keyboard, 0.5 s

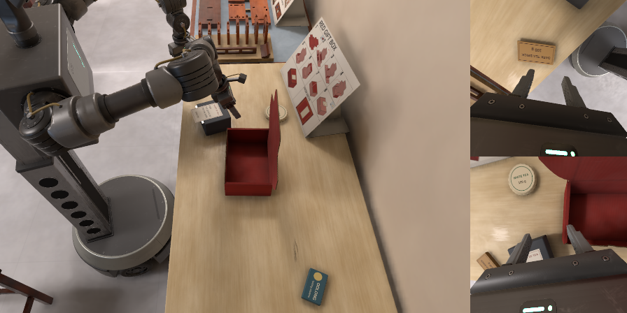R -5 873 841, 39 92 9, 22 1 -98, 70. L -206 897 1099, 6 99 -9, -84 0 -55, 56. Base. Camera 1028, 0 82 58, 100 0 0

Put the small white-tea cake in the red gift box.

R> s1 L> d1 r1 B 2 0 6.3
